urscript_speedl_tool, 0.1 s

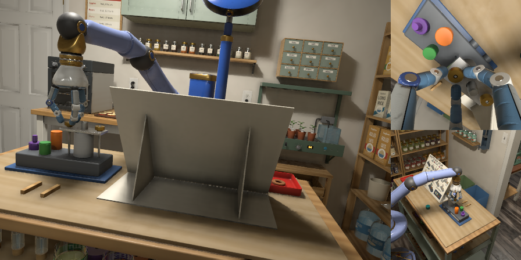R -345 150 772, 0 100 0, 99 0 16, 29, tips 0 -23 147, 19 11 146, -19 12 146. Base. Camera 313, 2 18 98, 99 -11 0

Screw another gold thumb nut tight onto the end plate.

speedl(in_tool([-0.003, -0.001, 0.035, 0.00, 0.00, -0.95]), a=5)
rq_move(203)
set_thumb([0.000, 0.000, 0.000])
set_index([0.000, 0.000, 0.000])
set_middle([0.000, 0.000, 0.000])
set_base([0.000, 0.000, 0.00])
